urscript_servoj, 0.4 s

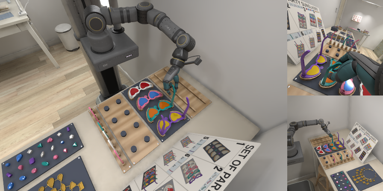R joints -77 89 -88 82 49 66 106, 554 147 942, 45 -2 -89, -4 -100 0, 8, tips 13 25 104, 13 54 106, 5 37 61. Torso joints 584. Base. Camera 799 -150 1434, -50 29 -82, 52 85 -2
servoj([-1.3504, 1.5503, -1.5437, 1.4338, 0.8531, 1.1588, 1.8465])
rq_move(229)
set_thumb([0.013, 0.025, 0.104])
set_index([0.013, 0.054, 0.106])
set_middle([0.005, 0.037, 0.061])
set_torso([0.584])
set_base([0.000, 0.000, 0.0000])

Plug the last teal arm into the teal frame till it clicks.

servoj([-1.3900, 1.4471, -1.6498, 1.5962, 0.8222, 1.1631, 1.6732])
rq_move(230)
set_thumb([0.014, 0.024, 0.105])
set_index([0.013, 0.054, 0.105])
set_middle([0.005, 0.037, 0.062])
set_torso([0.586])
set_base([0.000, 0.000, 0.0001])
